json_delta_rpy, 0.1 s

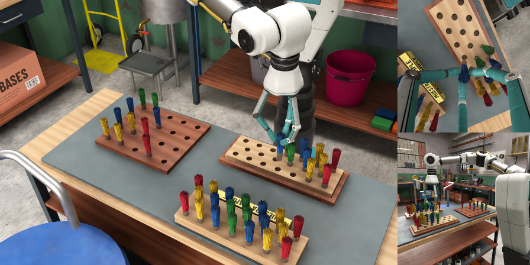R 546 109 1001, -2 2 -100, -44 90 2, 14, tips 0 -12 198, 10 10 198, -13 4 199. Base. Camera 1303 336 1659, -66 -40 -63, -47 88 -6

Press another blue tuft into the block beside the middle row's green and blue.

{"arm": {"position": {"x": -0.1, "y": 4.7, "z": -5.9}, "grip": 0.00, "index": {"index_x": -0.9, "index_y": -1.1, "index_z": 0.0}}}
